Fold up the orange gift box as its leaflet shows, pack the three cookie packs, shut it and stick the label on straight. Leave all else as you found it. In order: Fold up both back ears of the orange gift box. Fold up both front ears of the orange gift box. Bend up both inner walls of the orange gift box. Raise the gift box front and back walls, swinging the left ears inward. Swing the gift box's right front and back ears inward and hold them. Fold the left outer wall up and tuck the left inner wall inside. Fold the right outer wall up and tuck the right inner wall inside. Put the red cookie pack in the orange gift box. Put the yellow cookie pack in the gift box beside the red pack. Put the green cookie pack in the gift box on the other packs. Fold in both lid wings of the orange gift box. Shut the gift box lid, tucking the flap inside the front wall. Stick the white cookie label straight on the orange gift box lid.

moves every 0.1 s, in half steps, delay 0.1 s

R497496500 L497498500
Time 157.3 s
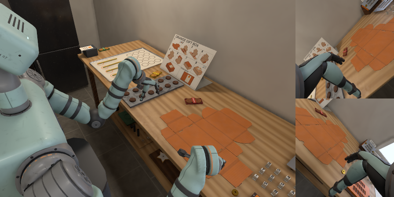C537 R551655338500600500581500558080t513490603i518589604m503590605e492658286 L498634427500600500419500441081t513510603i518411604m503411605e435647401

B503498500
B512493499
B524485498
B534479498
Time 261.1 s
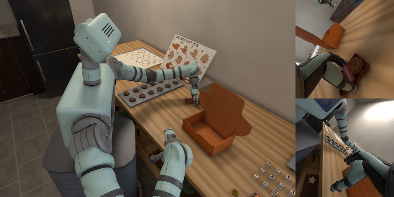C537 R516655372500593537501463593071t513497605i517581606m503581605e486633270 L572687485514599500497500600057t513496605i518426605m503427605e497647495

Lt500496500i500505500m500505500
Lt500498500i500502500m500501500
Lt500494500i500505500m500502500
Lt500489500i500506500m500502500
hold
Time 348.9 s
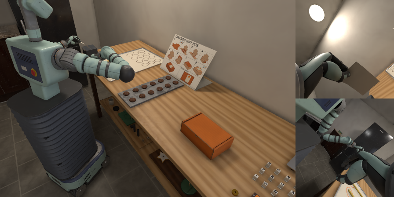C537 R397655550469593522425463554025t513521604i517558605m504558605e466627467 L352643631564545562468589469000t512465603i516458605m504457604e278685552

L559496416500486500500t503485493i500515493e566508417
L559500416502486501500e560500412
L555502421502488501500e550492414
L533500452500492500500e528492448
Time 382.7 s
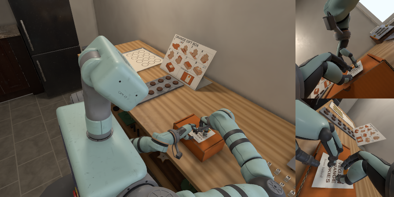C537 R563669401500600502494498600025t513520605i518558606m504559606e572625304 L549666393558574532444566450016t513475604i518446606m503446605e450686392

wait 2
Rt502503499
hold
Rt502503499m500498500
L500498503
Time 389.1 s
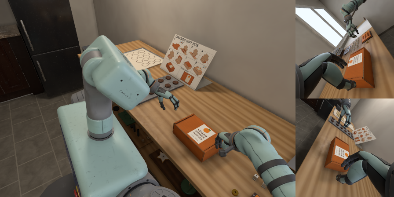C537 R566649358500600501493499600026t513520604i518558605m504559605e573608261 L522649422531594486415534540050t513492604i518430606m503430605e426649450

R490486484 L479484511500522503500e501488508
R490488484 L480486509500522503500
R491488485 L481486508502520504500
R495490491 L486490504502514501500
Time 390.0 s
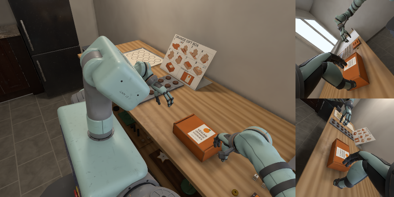C537 R563646354500600501493499600049t513508604i518570605m504571605e572606257 L516645425525595481426531559050t513492604i518430606m503430605e425644452

L497498498
hold
L497498498
hold
hold
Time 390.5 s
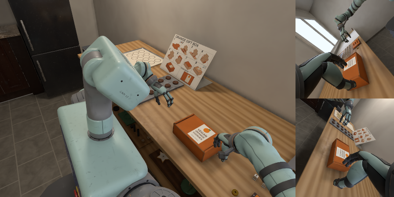C537 R563646354500600501493499600049t513508604i518570605m504571605e571606257 L516645425525595481425531559050t513492604i518430606m503430605e425644452

hold
hold
hold
hold
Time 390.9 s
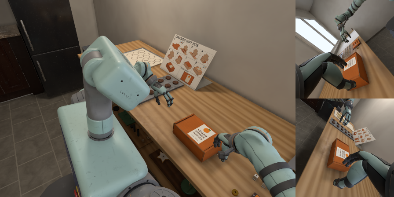C537 R563646354500600501493499600049t513508604i518570605m504571605e572606257 L516645425525595481425531559050t513492604i518430606m503430605e425644452

hold
hold
hold
hold
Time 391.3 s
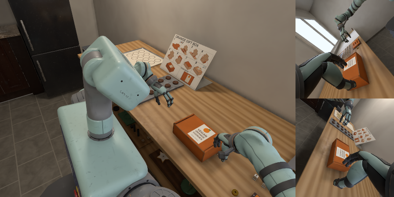C537 R563646354500600501493499600049t513508604i518570605m504571605e572606257 L516645425525595481425531559050t513492604i518430606m503430605e425644452

done
